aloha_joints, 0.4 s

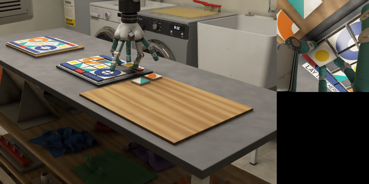R joints 7 58 88 0 34 -80, 634 -64 52, 0 0 -100, 29 96 0, 50, tips 0 -33 147, 101 -33 139, 19 27 147, -20 26 147, -102 -33 138. Torso joints 868. Base. Camera -452 -782 436, 79 49 -36, 53 -85 1
[0.115, 1.011, 1.543, 0.006, 0.588, -1.392, 0.32, 0.000, -0.033, 0.147, 0.101, -0.033, 0.139, 0.019, 0.027, 0.147, -0.020, 0.026, 0.147, -0.102, -0.033, 0.138, 0.868, 0.000, 0.000, 0.000]

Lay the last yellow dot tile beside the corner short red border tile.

[0.103, 1.026, 1.522, 0.011, 0.592, -1.384, 0.22, 0.000, -0.028, 0.145, 0.101, -0.033, 0.139, 0.018, 0.025, 0.146, -0.018, 0.023, 0.146, -0.103, -0.033, 0.137, 0.868, 0.000, 0.000, 0.000]
